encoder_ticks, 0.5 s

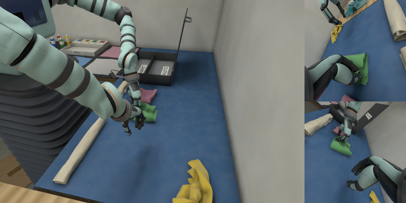R joints 90 42 -127 85 3 10 86, 490 -121 102, 0 0 -100, 41 91 0, 26, tips 13 20 105, 18 59 106, 3 58 105. L joints 56 42 -87 96 58 -50 51, 413 94 34, -13 13 -98, -70 69 19, 0, tips 13 -36 102, 18 -47 104, 3 -47 104. Torso joints 356. Base. Camera 662 -528 527, -21 79 -58, 97 25 0
3075,2523,601,3019,2077,2161,3027,26,13,20,105,18,59,106,3,58,105,2688,2527,1063,3142,2710,1474,2624,0,13,-36,102,18,-47,104,3,-47,104,356,0,0,2048

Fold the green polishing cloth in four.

3075,2523,601,3019,2077,2161,3027,26,13,20,105,18,59,106,3,59,105,2694,2535,1050,3145,2736,1477,2596,0,14,-42,100,18,-41,102,3,-46,103,356,0,0,2048
